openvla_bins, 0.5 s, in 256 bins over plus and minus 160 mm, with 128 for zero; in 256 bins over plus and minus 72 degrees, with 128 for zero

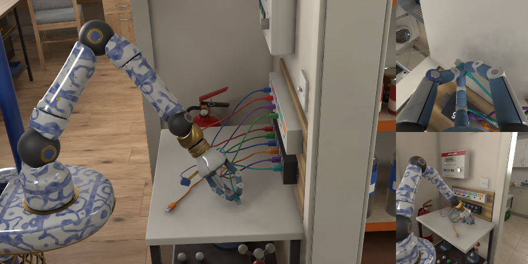R 101 177 1464, 59 80 8, 17 -22 96, 4, tips 0 -3 144, 13 6 146, -12 5 146. Base. Camera 1763, -6 -88 -48

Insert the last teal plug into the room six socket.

128 121 124 128 128 128 0 128 128 128 127 129 127 128 128 128 128 128 128
